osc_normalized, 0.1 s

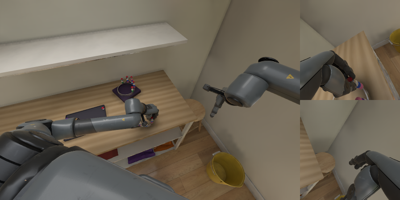R 519 -144 1074, 0 0 -100, 96 -28 0, 96, tips 17 -13 122, 29 106 123, 6 107 125, -18 107 121. L 464 150 864, 1 1 -100, -85 52 0, 5, tips 16 -36 124, 25 -58 124, 6 -58 125, -14 -43 56. Camera 119 28 1501, 58 23 -78, 36 -93 0

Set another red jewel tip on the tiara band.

[0.000, 0.000, 0.000, 0.000, 0.000, 0.000, -1.00, 0.000, 0.000, 0.000, 0.000, 0.000, 0.000, 0.000, 0.000, 0.000, 0.000, 0.000, 0.000, 0.001, 0.006, -0.004, 0.001, 0.002, -0.272, 1.00, 0.000, 0.000, 0.000, 0.000, 0.000, 0.000, 0.000, 0.000, 0.000, 0.000, 0.000, 0.000]
